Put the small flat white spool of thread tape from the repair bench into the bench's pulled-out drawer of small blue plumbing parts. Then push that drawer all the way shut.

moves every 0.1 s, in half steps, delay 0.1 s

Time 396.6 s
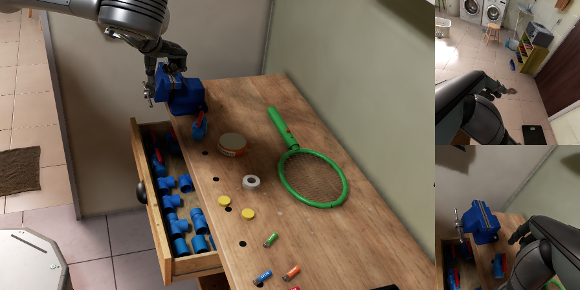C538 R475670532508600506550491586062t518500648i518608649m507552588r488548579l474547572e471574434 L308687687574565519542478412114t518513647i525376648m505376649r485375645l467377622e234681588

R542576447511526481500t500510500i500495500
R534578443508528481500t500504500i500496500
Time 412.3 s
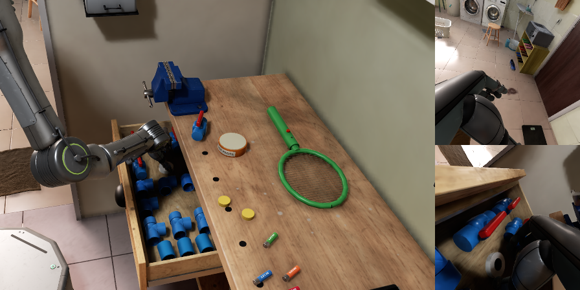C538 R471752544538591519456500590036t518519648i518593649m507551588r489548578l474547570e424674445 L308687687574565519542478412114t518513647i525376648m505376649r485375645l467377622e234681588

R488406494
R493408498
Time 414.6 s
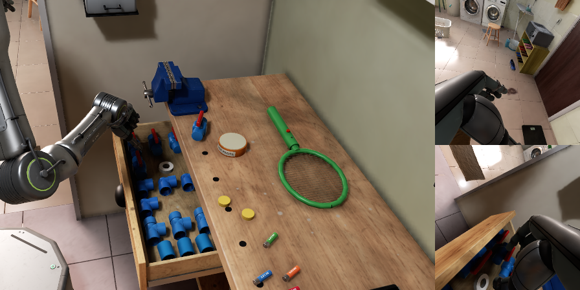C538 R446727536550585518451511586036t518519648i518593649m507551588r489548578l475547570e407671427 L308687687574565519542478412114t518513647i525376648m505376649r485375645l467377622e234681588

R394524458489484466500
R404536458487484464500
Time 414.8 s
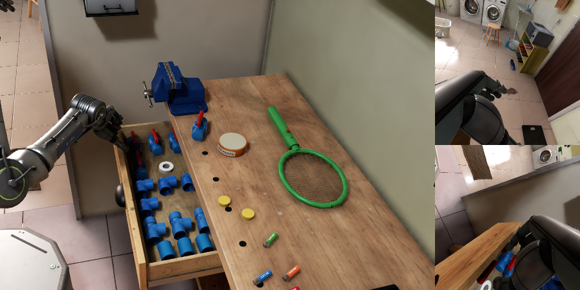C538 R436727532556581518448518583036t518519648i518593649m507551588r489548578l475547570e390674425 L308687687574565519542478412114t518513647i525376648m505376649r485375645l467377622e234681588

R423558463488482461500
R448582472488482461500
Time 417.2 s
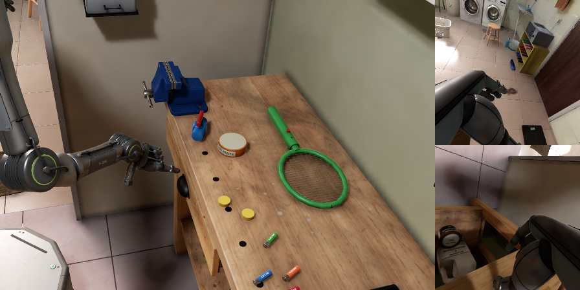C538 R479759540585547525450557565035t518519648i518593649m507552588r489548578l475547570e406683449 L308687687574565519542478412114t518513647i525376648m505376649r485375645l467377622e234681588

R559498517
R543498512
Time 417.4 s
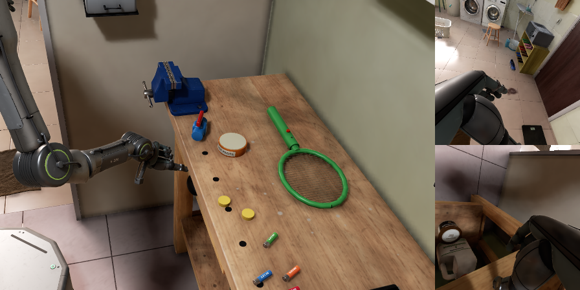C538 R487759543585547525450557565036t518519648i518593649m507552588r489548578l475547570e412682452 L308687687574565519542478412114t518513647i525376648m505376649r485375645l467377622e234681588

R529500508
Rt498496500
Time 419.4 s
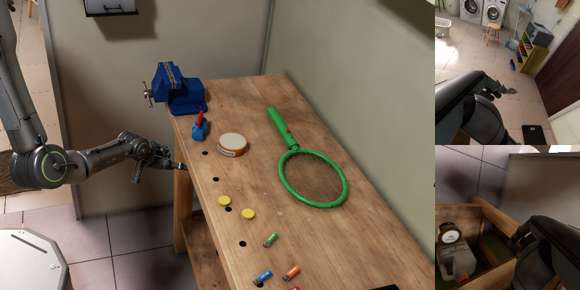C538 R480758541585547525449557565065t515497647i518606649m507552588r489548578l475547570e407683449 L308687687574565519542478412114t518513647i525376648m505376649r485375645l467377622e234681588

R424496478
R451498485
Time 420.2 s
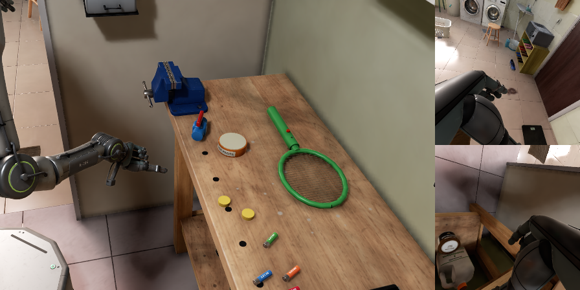C538 R465757536585547525449557565062t518501648i518610649m507552588r489548578l475547570e393683443 L308687687574565519542478412114t518513647i525376648m505376649r485375645l467377622e234681588

hold
hold
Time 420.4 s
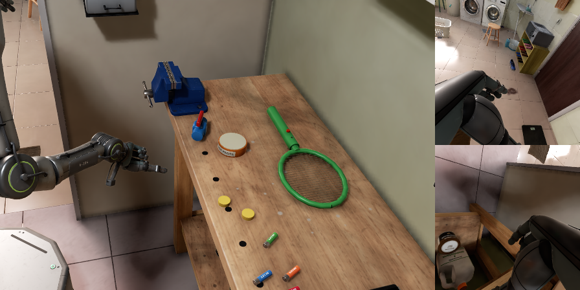C538 R465757536585547525449557565062t518501648i518610649m507552588r489548578l475547570e393683443 L308687687574565519542478412114t518513647i525376648m505376649r485375645l467377622e234681588

hold
hold
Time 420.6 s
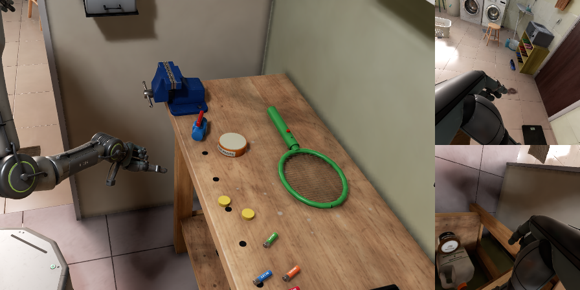C538 R465757536585547525449557565062t518501648i518610649m507552588r489548578l475547570e393683443 L308687687574565519542478412114t518513647i525376648m505376649r485375645l467377622e234681588

hold
hold
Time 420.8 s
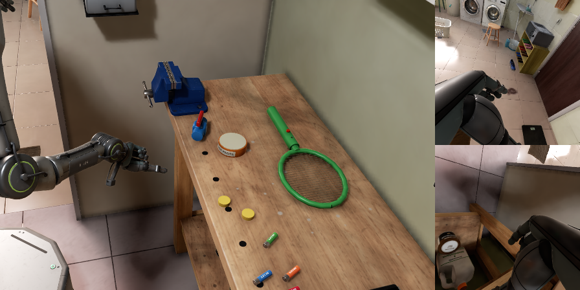C538 R465757536585547525449557565062t518501648i518610649m507552588r489548578l475547570e393683443 L308687687574565519542478412114t518513647i525376648m505376649r485375645l467377622e234681588

done
